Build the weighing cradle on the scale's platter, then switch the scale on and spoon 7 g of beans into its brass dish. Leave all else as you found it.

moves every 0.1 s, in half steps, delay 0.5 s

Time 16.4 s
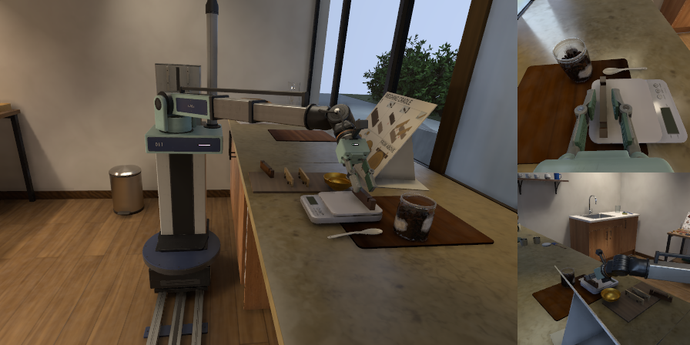C521 R570568424512556418401503488026e544537488

R405496602501492503500
R405500602501492503503
R406504603502492501500
R405508602502492501500
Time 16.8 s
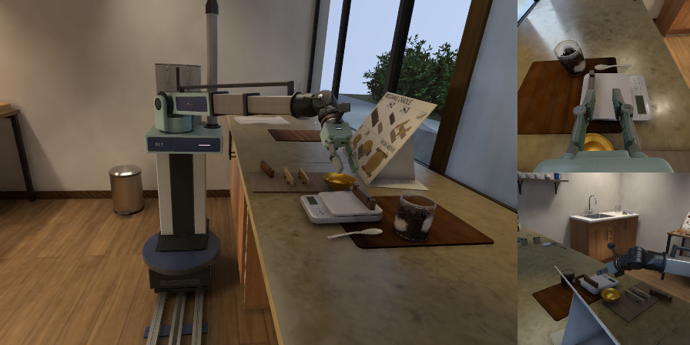C521 R558561437514556418401503485030e529532502

R405512602501490503500
R406520600501490503500
R408528600499492502500
R414538593499492502500
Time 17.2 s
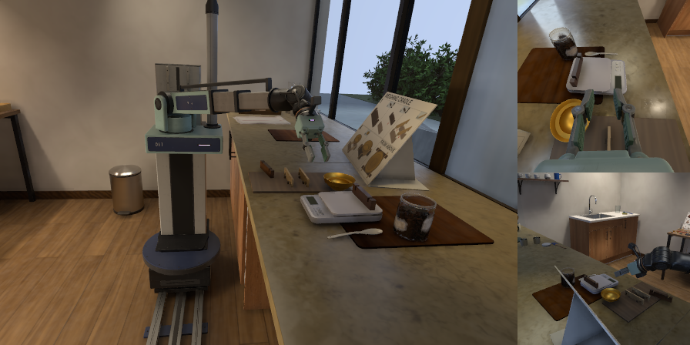C521 R542560453517556419402502480033e512532518

R423548583
R438550565502494501500
R458546544
R476534526
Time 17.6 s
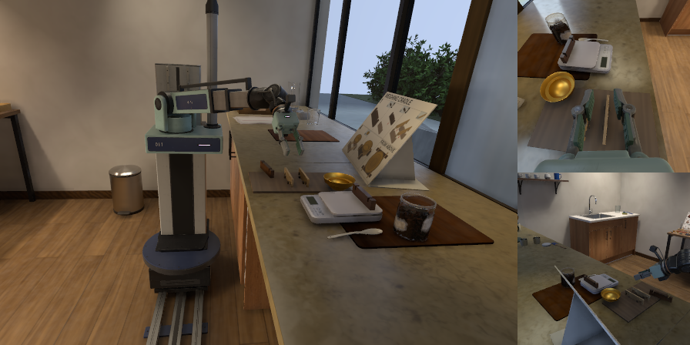C521 R527562470521557420403501475033e494534534

hold
hold
hold
hold
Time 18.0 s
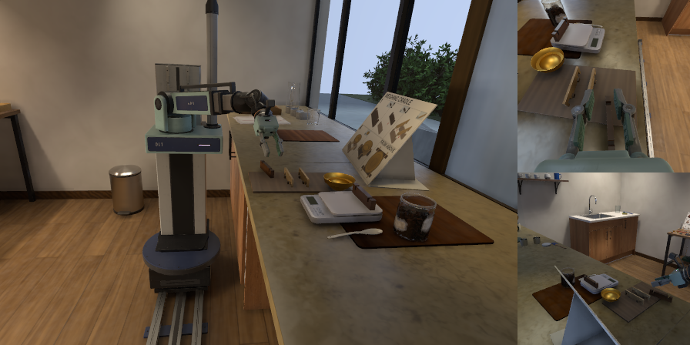C521 R515570483524557421404500472033e482541545

R500508500
R499516502
R501530503502498501500
R501540503
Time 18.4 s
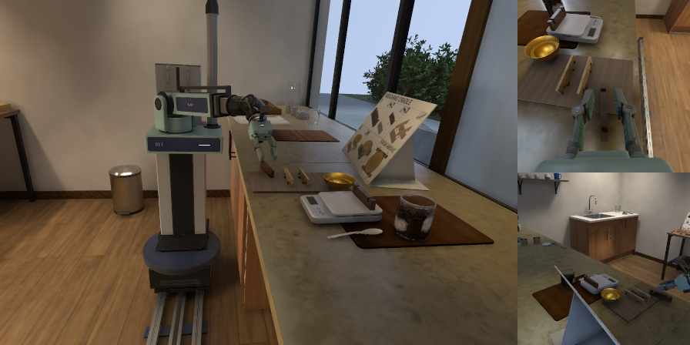C521 R513573485524557421404500471033e481543546

R501540503
R501538503502500501500
R501526503502500501500
R502518501
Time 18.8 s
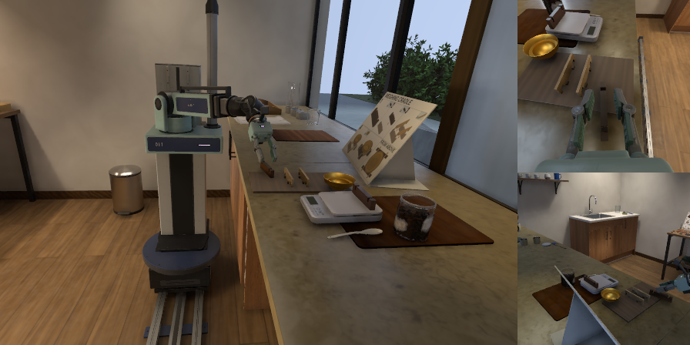C521 R513575485524557422404500471033e480544546

hold
hold
hold
R500500500500500500467
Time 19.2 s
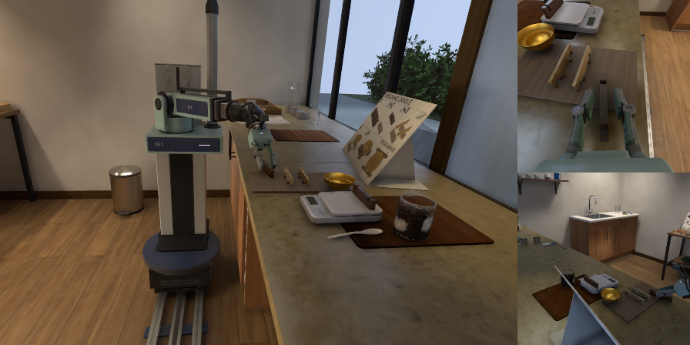C521 R513581486524558422405500470033e480549546

hold
hold
hold
hold
hold
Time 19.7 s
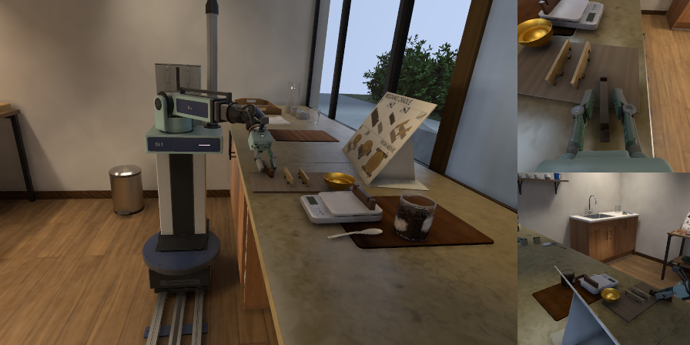C521 R513582486524558423405500470033e481549546

R500496500
R500490500
R500478500
R500464500
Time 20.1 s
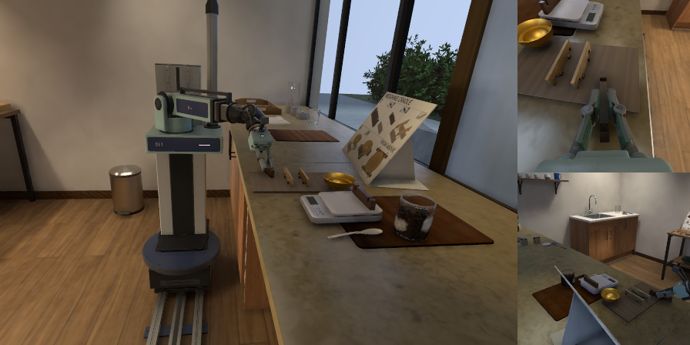C521 R513582486524558423405500470011e481549546

R500454500
R500454500
R500464500
hold
hold
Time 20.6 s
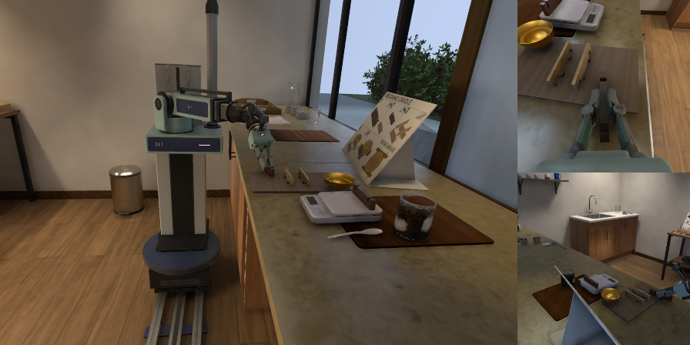C521 R513580486524558423405500470011e481547546

R500498500
hold
hold
R506496487
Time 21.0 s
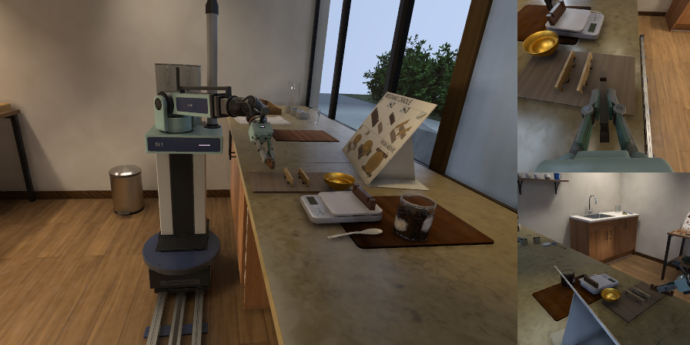C521 R513573486524559423405500470011e481542546

R515492474500502500500
R531486446501504498500
R545484422501506498500
R559484400501508498500
R566486385499510497500
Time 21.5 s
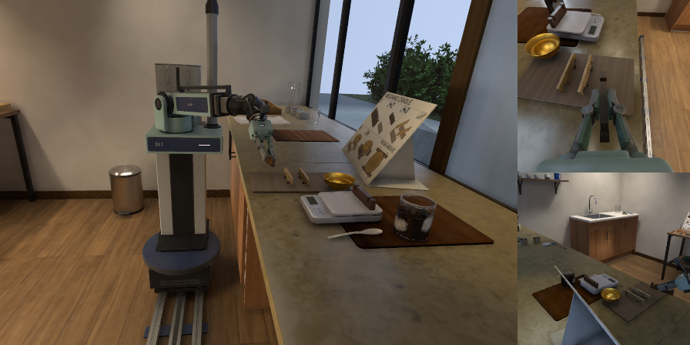C521 R513573485524558423405500470011e481542546

R571490379499512497500
R572492377499512497500
R571494375499512497500
R571496375499510497500
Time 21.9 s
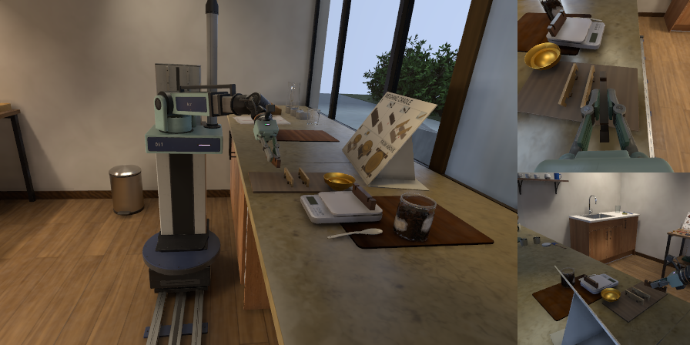C521 R519570475522559422404501473011e488540536

R573498375499510497500
R572502377499510497500
R571506379499510497500
R567510384499510497500
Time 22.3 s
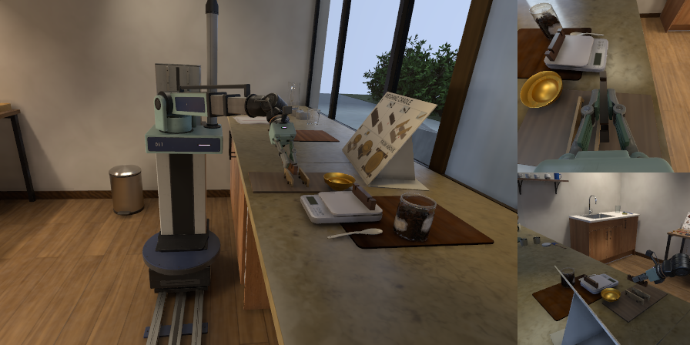C521 R531569455518558421402502479011e503538517

R558520401501508498500
R544528424501506498500
R528532453500504500500
R516532477
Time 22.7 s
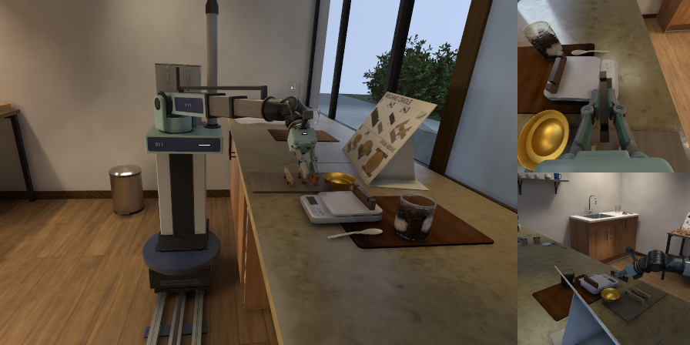C521 R543569435514558420401503485011e517538498

R506526492
R503516499
hold
hold
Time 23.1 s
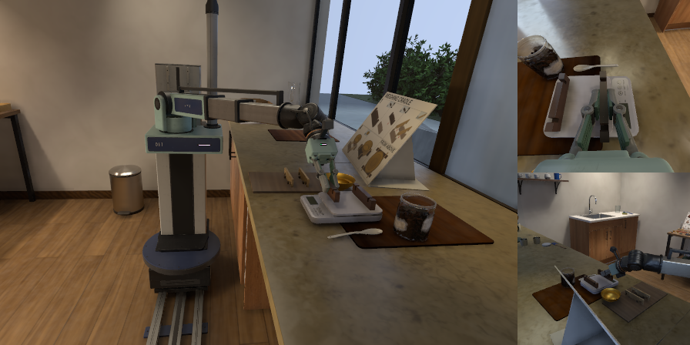C521 R551573421511558419401504489011e527541485

hold
R500502500
R500502500500500500515
hold
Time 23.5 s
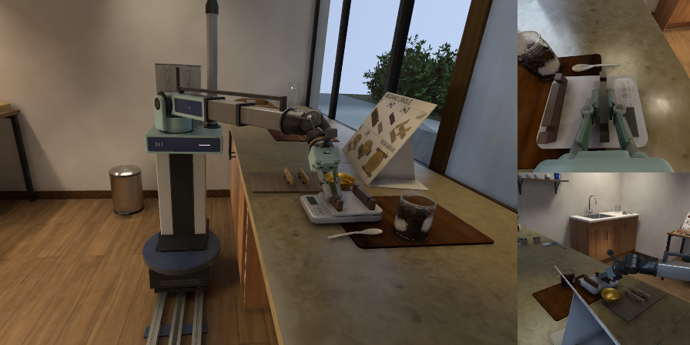C521 R552576420511558419401504489011e528544484

hold
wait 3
R500496500
R500488500
R498474504
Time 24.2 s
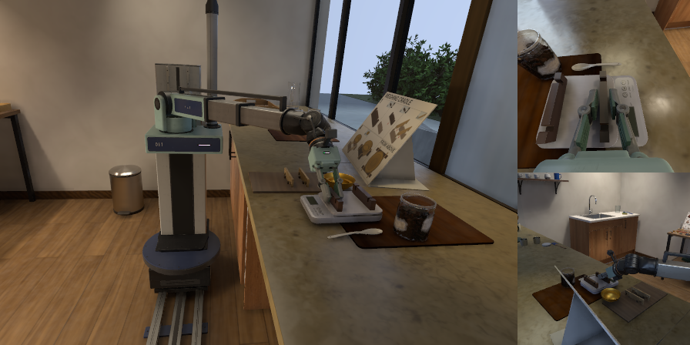C521 R552576420511558420401504489026e528544484

R495458511
R486448529
R474446552
R462456577499500502500
R453466599496500503500
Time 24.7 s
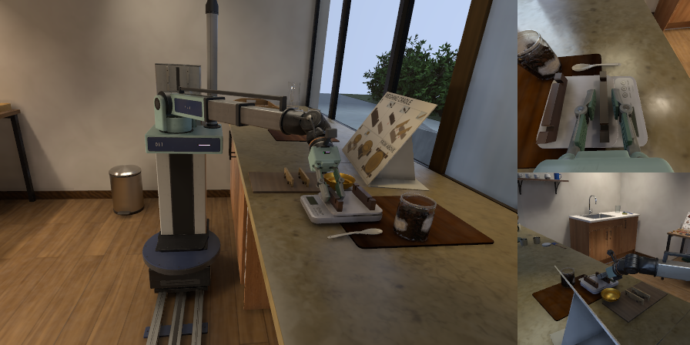C521 R552575420511558419401504489026e528543484

R446482614
R443492624498500504500
R442502625
R442512625498500504500
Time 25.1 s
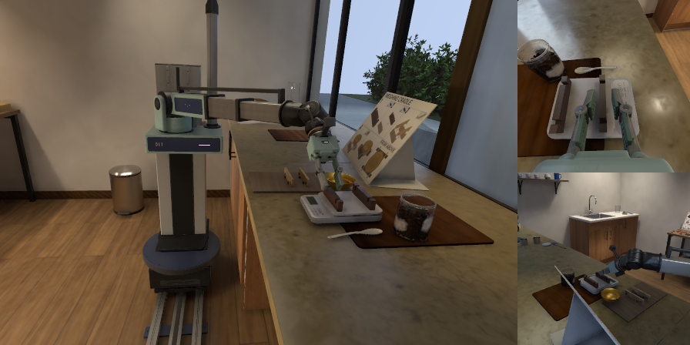C521 R549567425511558419401504489026e525536491

R446524618
R452534606498498504500
R461538583
R473536558
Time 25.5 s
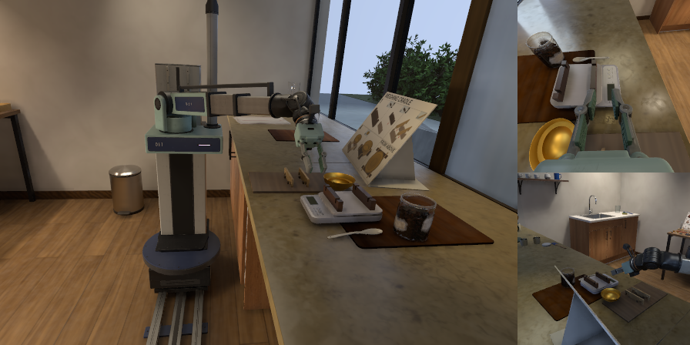C521 R541564443510557419401502489026e516535509

R483528534
hold
R496506507
hold
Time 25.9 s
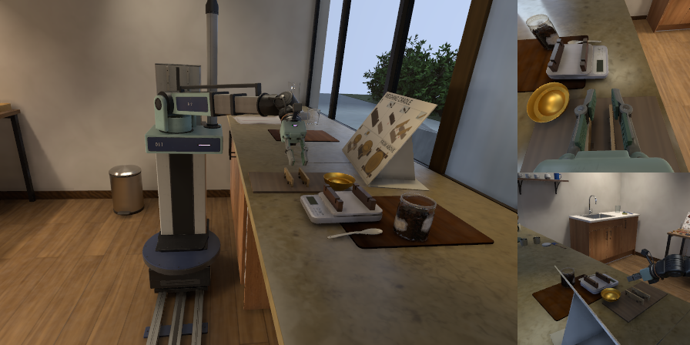C521 R532568462510556418401501488026e507539527

hold
hold
R500508500
R502518501
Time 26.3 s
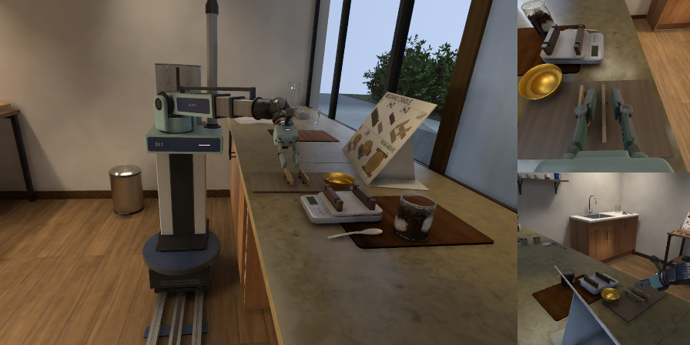C521 R529572468510556418401500488026e504542531

R502532501
R502540501
R502542501
R502538501
R502528501
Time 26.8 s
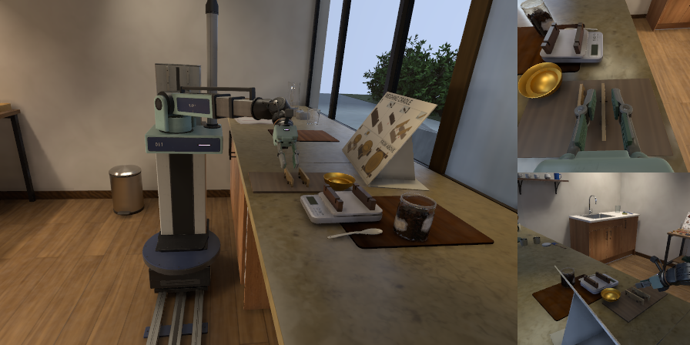C521 R529573468510557418401500488026e504543531

R500518500
R500510500
R500504500
hold
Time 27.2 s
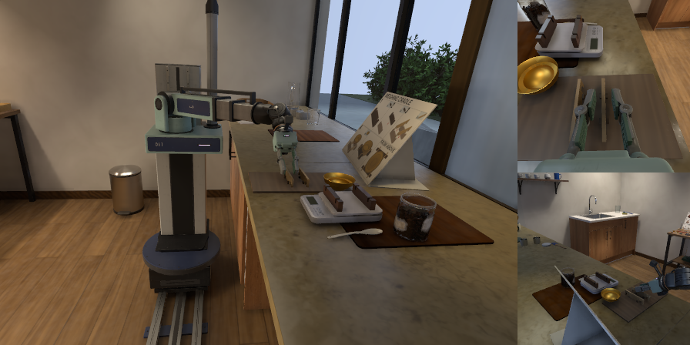C521 R529579468510557418401500488026e505548531

R500500500500500500474
hold
hold
hold
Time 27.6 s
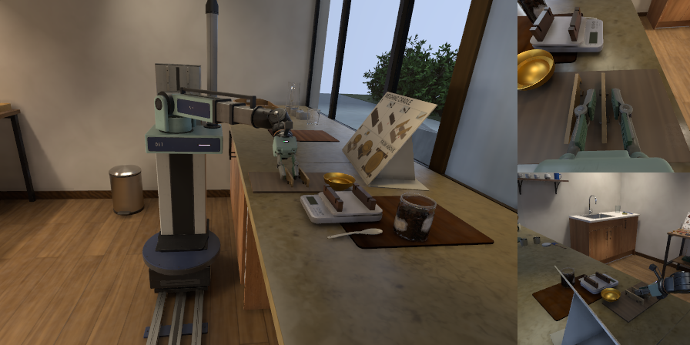C521 R529582468510557418401500488026e505550531

hold
hold
hold
R500494500
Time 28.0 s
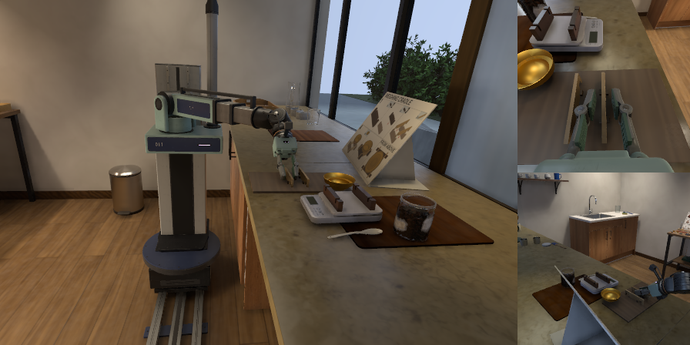C521 R529582468510557418401500488013e505550531

R500486500
R500472500
R500460500
R500458500
R500464500
R500476500
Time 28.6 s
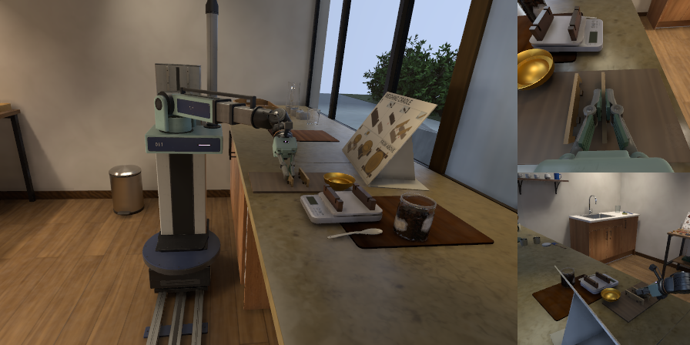C521 R529581468510557418401500488005e505550531

hold
hold
hold
R503492495496498498500
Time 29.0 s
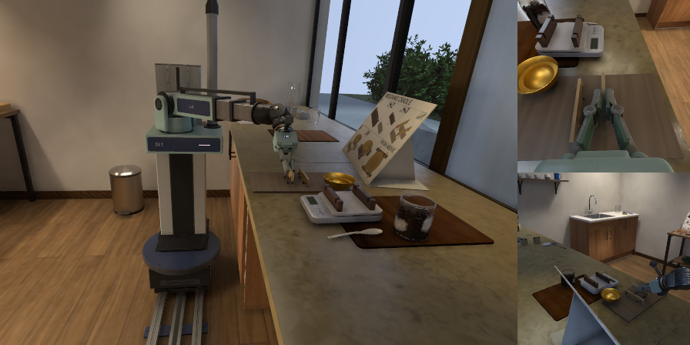C521 R529576468510557418401500488005e505544531

R505486489491496496500
R511476478481492493500
R518472469472486488500
R524470461466480488500
R528472453462476486500
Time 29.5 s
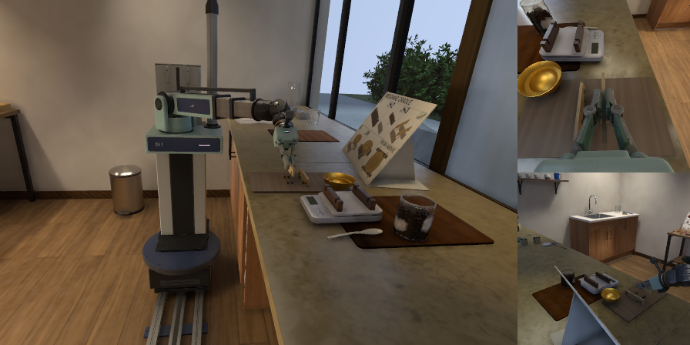C521 R529574468510557418401500488005e505543531

R530476448460472487500
R531478446461468488500
R532484444463464488500
R532484444467462490500
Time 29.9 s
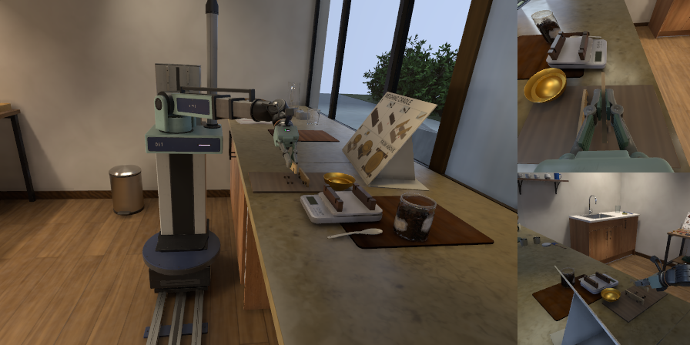C521 R531570465516547413401503483005e503545530

R535488444470458492500
R535488444473456496500
R535490444477454497500
R535492444479454501500
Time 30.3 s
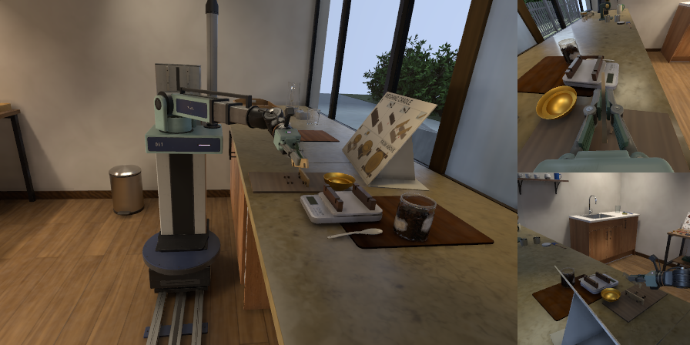C521 R536566456533526409406504467005e499552524

R535492444483452503500
R535494444488450507500
R534496445493450510500
R533498447496450513500
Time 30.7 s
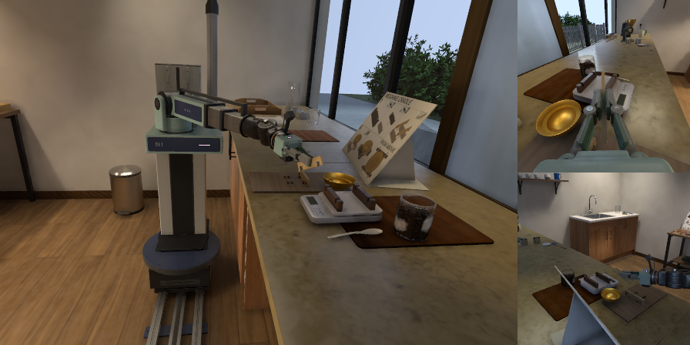C521 R542564447554510416416501446005e494558512

R532500449497450514500
R529500450500452518500
R528502449503454521500
R528502452505454525500
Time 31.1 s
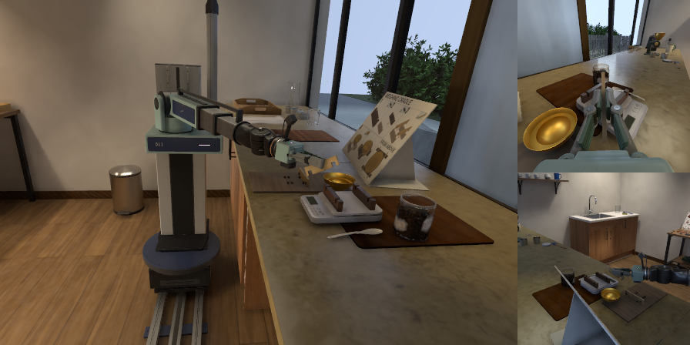C521 R548562438574504433433493426005e491559494

R526502453509456527500
R525502454510458529500
R522504455512460530500
R524506456514462531500
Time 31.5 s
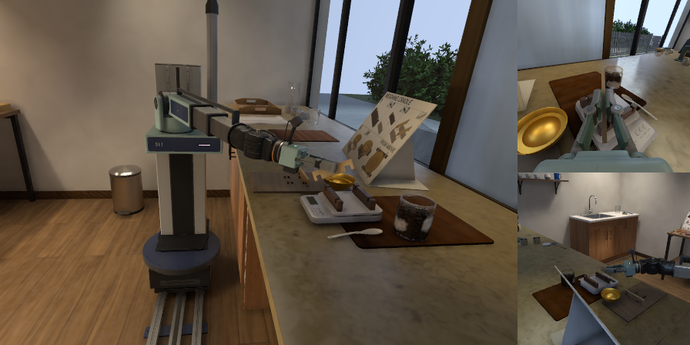C521 R553562430589510455456488411005e490555474

R523508458514464534500
R520510459516468535500
R518514464515472532500
R514518471514478527500
